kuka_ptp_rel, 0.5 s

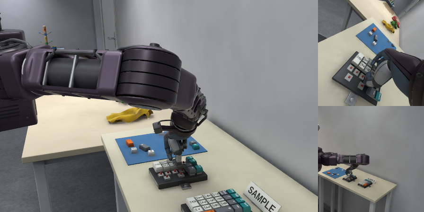R joints 99 65 -123 111 109 -39 -46, 415 -201 32, -2 -7 -100, 25 97 -8, 13, tips 14 22 90, 15 57 92, 6 37 56, -8 34 49, -18 34 45. Torso joints 672. Base. Camera -20 -859 428, 50 82 -29, 85 -53 -4

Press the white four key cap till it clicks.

PTP_REL {A1 -1.73, A2 -0.43, A3 -0.01, A4 -1.09, A5 -0.27, A6 1.05, A7 -1.01}
GRIP(11.6)
SET_index({index_x -0.8, index_y 0.6, index_z 0.9})
SET_middle({middle_x 0.0, middle_y -0.6, middle_z 1.6})
SET_ring({ring_x 0.1, ring_y -0.3, ring_z 4.6})
SET_little({little_x 0.9, little_y -0.9, little_z 3.3})
